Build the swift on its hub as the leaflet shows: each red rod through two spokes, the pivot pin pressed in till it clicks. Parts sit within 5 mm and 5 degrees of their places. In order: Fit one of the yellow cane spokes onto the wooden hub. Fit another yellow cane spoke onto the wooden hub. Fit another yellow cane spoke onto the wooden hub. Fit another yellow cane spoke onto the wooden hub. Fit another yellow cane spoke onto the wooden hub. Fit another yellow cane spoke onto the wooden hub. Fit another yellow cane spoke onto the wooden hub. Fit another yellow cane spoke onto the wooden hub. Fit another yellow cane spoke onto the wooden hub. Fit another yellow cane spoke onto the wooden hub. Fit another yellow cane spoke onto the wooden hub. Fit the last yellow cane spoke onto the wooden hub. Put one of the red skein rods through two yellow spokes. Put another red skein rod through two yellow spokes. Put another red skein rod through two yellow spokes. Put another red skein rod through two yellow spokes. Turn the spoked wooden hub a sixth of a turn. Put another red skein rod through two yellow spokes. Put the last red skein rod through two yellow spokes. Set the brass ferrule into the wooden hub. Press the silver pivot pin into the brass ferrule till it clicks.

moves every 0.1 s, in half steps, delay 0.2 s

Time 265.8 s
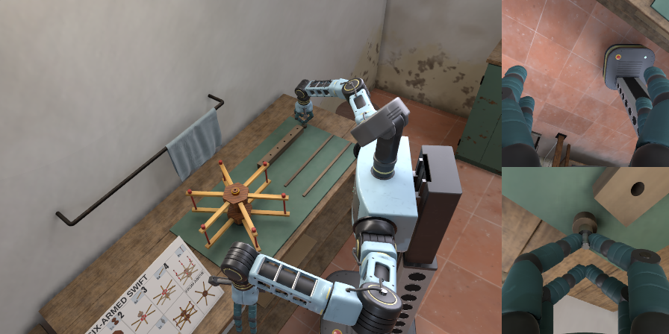C547 R534834642500598521400500499002t519491630i519510630m481506628r481495628e582753578 L473750363500600500518500598112t519566631i519434631m481434631r481566631e543711337

R476406454500488500500
R457416426500480500500
R445428403500474500500
R437434391500472500500
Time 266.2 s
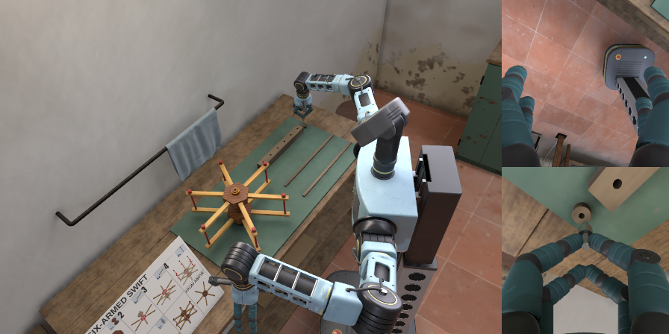C547 R532821640499598521400500497002t519491630i519510630m481506628r481495628e587749577 L473750363500600500518500598112t519566631i519434631m481434631r481566631e543710337

R435438387498470499500
R433440386498468499500
R435442384497468500500
R435442384499470502500
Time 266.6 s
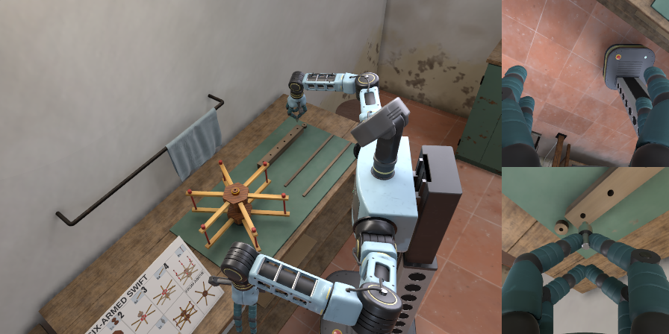C547 R522810623496598521402500482002t519491630i519510630m481506628r481495628e592747577 L473750363500600500518500598112t519566631i519434631m481434631r481566631e543710337

R435442384499470502500
R432442384498470499500
R433442383498468499500
R432442384498468499500
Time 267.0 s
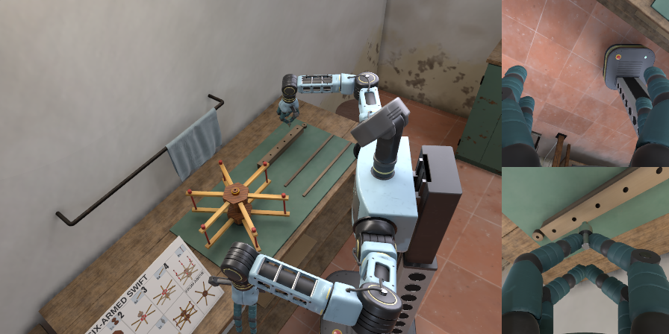C547 R511801605492598520406500465002t519491630i519510630m481506628r481495628e590747577 L473750363500600500518500598112t519566631i519434631m481434631r481566631e543710337

R433442386499468502500
R435442387499470502500e429492498 Le500500500
R436444385500470500500
R435444387500470500500
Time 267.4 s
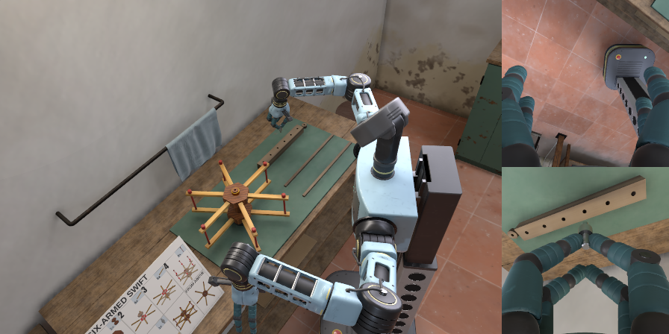C547 R499791586489598519414500449002t519491630i519510630m481506628r481495628e581747578 L473750363500600500518500598112t519566631i519434631m481434631r481566631e543710337

R433452383500468500500
R432460382498468499500
R430472380498468499500
R430482380499468502500
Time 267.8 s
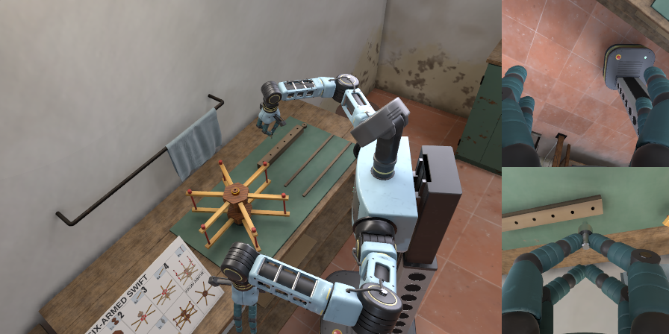C547 R488782567486598517424500435002t519491630i519510630m481506628r481495628e568745576 L473750363500600500518500598112t519566631i519434631m481434631r481566631e543711337

R430492378499466502500e409488459
R430498378499466502500e406492451
R430500378499466502500e406494444
R430502378499468502500e411492438
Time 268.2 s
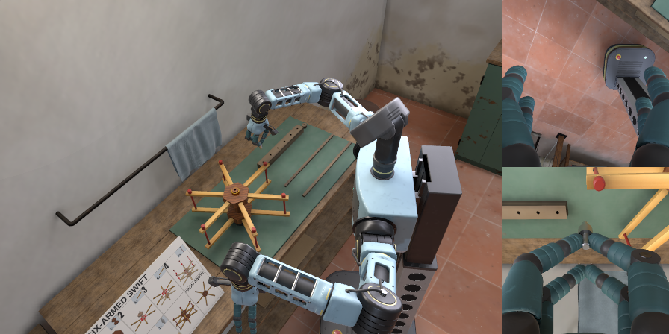C547 R476779547484598513438501422002t519491630i519510630m481506628r481495628e552744571 L472750363500600500518500598112t519566631i519434631m481434631r481566631e543711337

R430504378499468502500
R430504378499468502500
R430508380500466503500
R432516384500468503500
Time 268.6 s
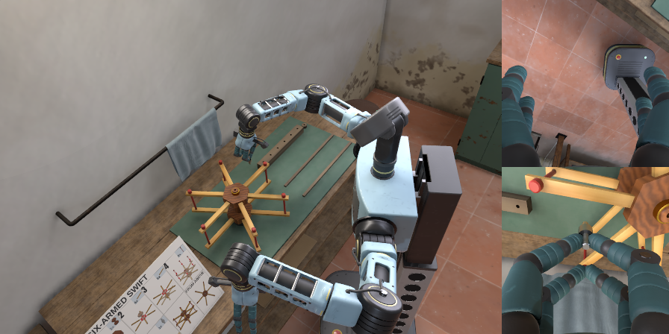C547 R464779527482598510453501412002t519491630i519510630m481506628r481495628e537743561 L473750363500600500518500598112t519566631i519434631m481434631r481566631e543711337

R444522405499472502500t500511495i500481490
R459524430499480502500
R478518461
hold
